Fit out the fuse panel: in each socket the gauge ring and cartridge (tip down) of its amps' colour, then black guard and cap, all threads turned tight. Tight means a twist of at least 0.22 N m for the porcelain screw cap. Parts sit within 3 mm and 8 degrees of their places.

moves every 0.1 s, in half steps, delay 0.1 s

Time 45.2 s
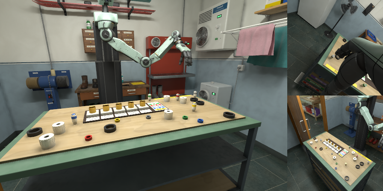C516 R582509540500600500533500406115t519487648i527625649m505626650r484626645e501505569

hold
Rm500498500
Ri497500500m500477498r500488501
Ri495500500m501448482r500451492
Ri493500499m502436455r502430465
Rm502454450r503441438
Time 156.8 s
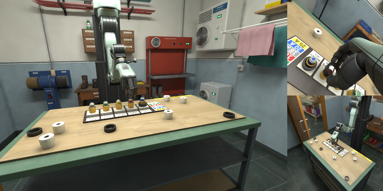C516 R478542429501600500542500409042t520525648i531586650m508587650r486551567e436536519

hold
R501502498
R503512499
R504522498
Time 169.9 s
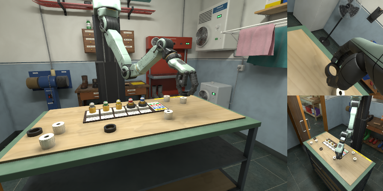C516 R545536413503600496555495417042t519525648i530585650m508586650r486551567e471520492

R395500513502514504500
R395500513501514503500
R395502513502514501500
R396502511502514501500
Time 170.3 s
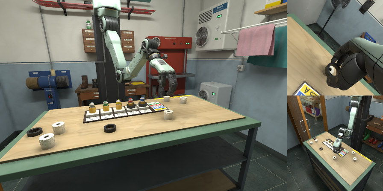C516 R522536416502600496546495411042t519525648i530585650m508586650r486551567e459527498

R396500511501514503500
R396500511501514503500
R395502513502514501500
R395502513502514501500
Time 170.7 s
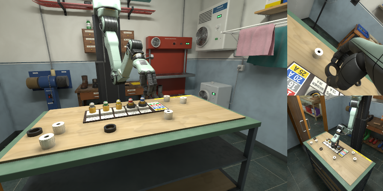C516 R499536419502600496536495407042t519525648i530585650m508586650r486551567e448532505

R395502513501512503500
R396504511501510503500
R399510511
R408516511502504501500
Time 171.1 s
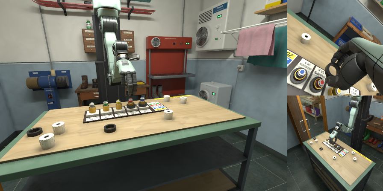C516 R476537422502600496529496404042t519525648i530585650m508586650r486551567e439535513

R425520510
R455522506
R478520501499500502500
R493512500
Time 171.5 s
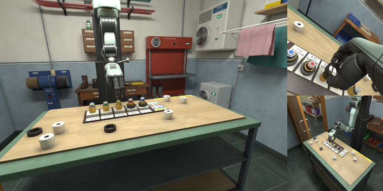C516 R462541423502600496528496404042t519525648i530585650m508586650r486551567e433536520

hold
hold
R500510500
R503524499
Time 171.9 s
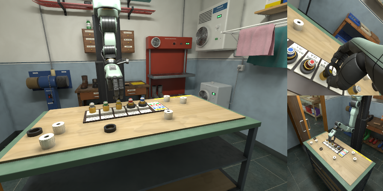C516 R462542423501600496528496404042t519525648i530585650m508586650r486551567e433537521

R503536499
R500542500
R500544500
R500542500
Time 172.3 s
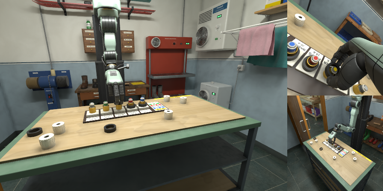C516 R462551423501600496528496404042t519525648i530585650m508586650r486551567e432537525

R500534500
R500520500
R500510500
hold
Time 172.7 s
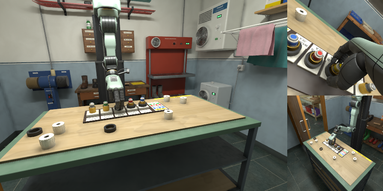C516 R462557423501600496528496404042t519525648i530585650m508586650r486551567e431537529

R499500502
hold
Rt500509499i500495499m500495499
R500500500500502500500t500503500i500498500m500498500
R500500500500504500500t500499500i500501500m500501500
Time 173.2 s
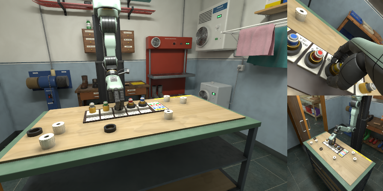C516 R462557423501600496528496404043t519524648i531585650m508586650r486551567e431537529

R500500500500504500500
R500502500500504500500i500501500m500501500
R500502500500504500500t500499500i500501500m500501500
R500498500500504500500t500497500i500503500m500503500
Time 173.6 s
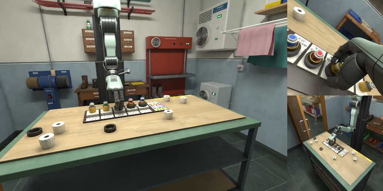C516 R462557423501600496525496403046t519523649i531587650m508588650r486551567e431537529

R500484500t501493500i500508500m500507500r500499504
R501464498t501492500i500510500m500509500r500499506
R501440494t501495500r501499506
R500424488t500498500r501499507
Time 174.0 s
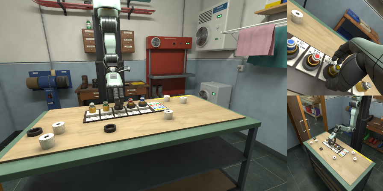C516 R462552423501600496523496403061t519516649i531596650m508596650r486550572e432537528

R500432477502502501500r500499506
R500450465r500499505
R499474446
R498492427502500501500
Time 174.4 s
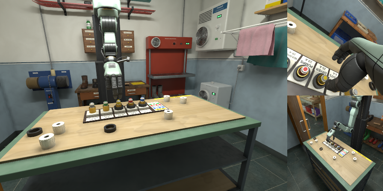C516 R462539417501600496522496403064t519515649i531598650m508598650r486549579e435536515

R499500411503502499500
R497500401503502499500
R498500397502502501500
R499504398499504502500
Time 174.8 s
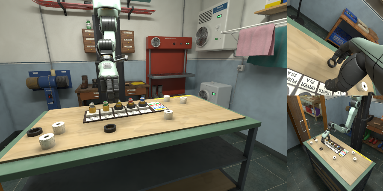C516 R461538397501600500521499402064t519515649i531598650m508598650r487549579e437531498

R500520409
R497538426500502500500
R497558450
R499568469
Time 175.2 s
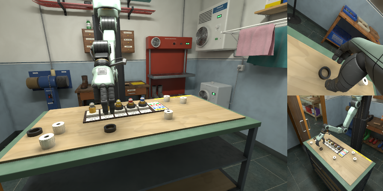C516 R461544378500600501520501402064t519515649i531598650m508598650r487549579e438524483

R500556488
R501536498
R502520501
hold
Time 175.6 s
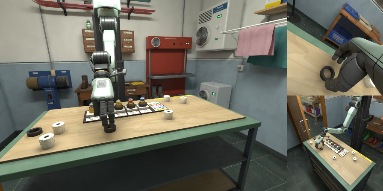C516 R461555376500600501520501402064t519515649i531598650m508598650r487549579e438525484

hold
hold
R499510502t500503500i500497500m500496500
R500520504t500504500i500498500m500498500
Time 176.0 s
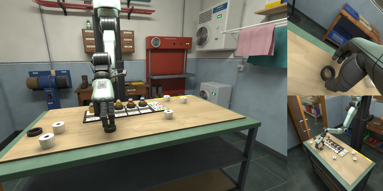C516 R461555375500600500520500402064t519515649i531598650m508598650r487549579e438525485

R501526503t500501500i500499500
R500528500t500501500i500499500m500499500
R500524500t500505500i500497500m500497500r500500499
R499514502t500501500i500499500m500499500r500500501
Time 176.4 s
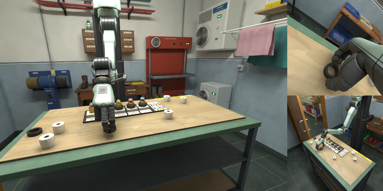C516 R461561376500600500520500402059t519517649i531595650m508595650r487549579e438526486

R499506502i500499500
R500502500r500500501
hold
hold
Rt500502500i500498500m500498500
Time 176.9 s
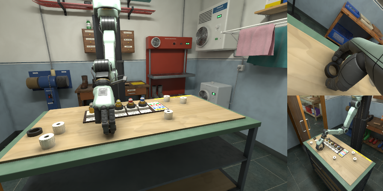C516 R461563376500600500520500402057t519518649i531594650m508594650r487549580e438526487

Rt500505500i500495500m500495500
Ri500495500
Rt500504500i500495500m500495500
Rt500504500i500495500m500495500
Ri500495500m500495500
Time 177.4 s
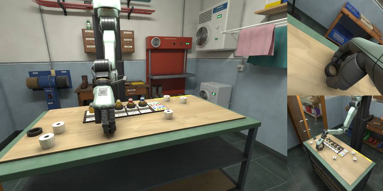C516 R461562376500600500520500402047t520523649i531589650m508589650r487549580e438526487

Rt500499500i500499500m501500500
Rt500505499i500498499m500499499r500500499
Rt501511498i499496499m500497498r500500496
Rt501514498i499494499m500494498
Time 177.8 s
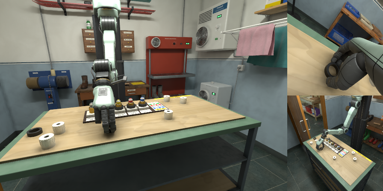C516 R461562376500600500520500402045t519523649i531587650m508587650r487549580e438526487

R500498500r500500496
R499484502i500493499m500494499r500500497
R498466503r500500497
R497442510i499493499r500500497
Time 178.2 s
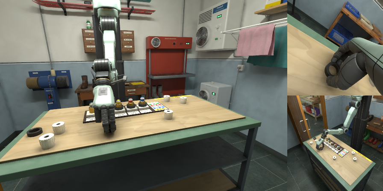C516 R461561376500600500520500402043t520525649i531586650m508587649r487549575e438526487

R492424521500502500500r500501497
R485422542500504500500
R478432561502504501500r500501497
R473452579502504501500
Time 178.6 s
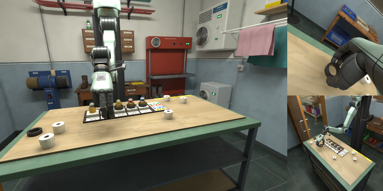C516 R459546381500600499518499402043t519525649i531586650m508586650r487550571e437526487

R467472589502504501500r500501497
R463490594503504499500
R463500594503504499500
R468508588
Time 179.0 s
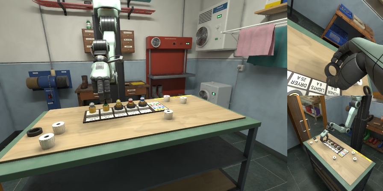C516 R452539400500600499515499401043t519525649i531586650m508586650r487551568e435532499

R474512577
R480514553
R490514529
R496510511
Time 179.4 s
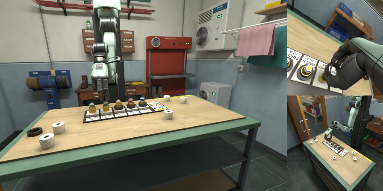C516 R446541416501600499514499401043t519525649i531586650m508586650r487551568e432536514

hold
hold
hold
R498510499504502498500
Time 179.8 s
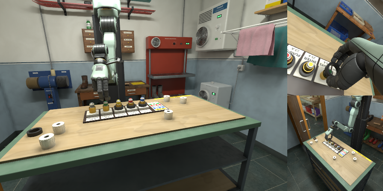C516 R446542418500600500514500401043t519525649i531586650m508586650r487551568e432536516

R497524498506502494500
R497536498503500495500
R500542500
R502546501
